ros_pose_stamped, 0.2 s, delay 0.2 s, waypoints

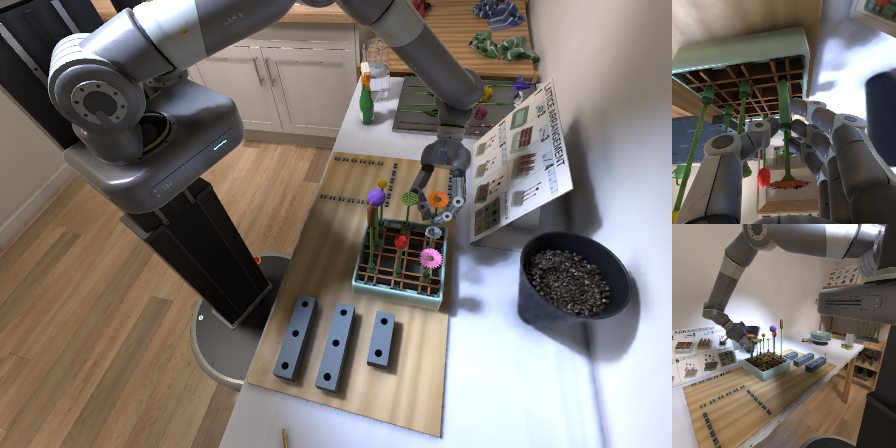R 518 361 167, 22 -61 -76, 97 23 9, 14, tips 0 -18 176, 30 15 178, 0 19 179, -30 14 178. Base. Camera 682 -148 835, -42 42 -80, 79 60 -10
pose: {position: {x: 0.5183, y: 0.3614, z: 0.1668}, orientation: {x: 0.593, y: 0.728, z: -0.177, w: 0.295}}
gripper: {position: 0.0138}
thumb: {thumb_x: 0.0000, thumb_y: -0.0178, thumb_z: 0.1763}
index: {index_x: 0.0303, index_y: 0.0151, index_z: 0.1780}
middle: {middle_x: 0.0000, middle_y: 0.0193, middle_z: 0.1785}
ring: {ring_x: -0.0303, ring_y: 0.0144, ring_z: 0.1778}
base: {forward: 0.0000, left: 0.0000, turn_left: 0.000}

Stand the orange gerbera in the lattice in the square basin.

pose: {position: {x: 0.5182, y: 0.3618, z: 0.1430}, orientation: {x: 0.595, y: 0.725, z: -0.176, w: 0.301}}
gripper: {position: 0.0100}
thumb: {thumb_x: 0.0000, thumb_y: -0.0165, thumb_z: 0.1759}
middle: {middle_x: 0.0000, middle_y: 0.0169, middle_z: 0.1775}
ring: {ring_x: -0.0303, ring_y: 0.0145, ring_z: 0.1778}
base: {forward: 0.0001, left: 0.0000, turn_left: 0.000}
